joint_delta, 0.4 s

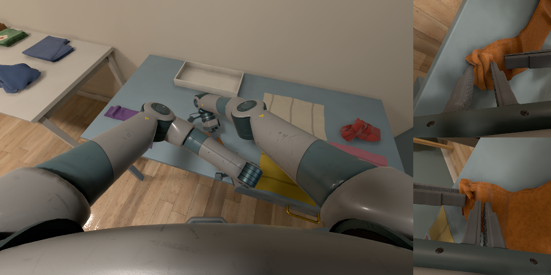R joints 62 -10 -113 23 -73 107 -76, 500 -57 842, -71 -29 -64, 59 25 -77, 5. L joints 61 -7 -118 100 37 -100 53, 434 -84 846, 49 20 -85, 78 33 53, 30. Torso joints 874. Base. Head 0 58. Camera 125 0 1584, 53 0 -85, 0 -100 0

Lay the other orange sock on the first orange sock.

R500500500499499498500503 L507533526498529555461485 B500500500 E501500
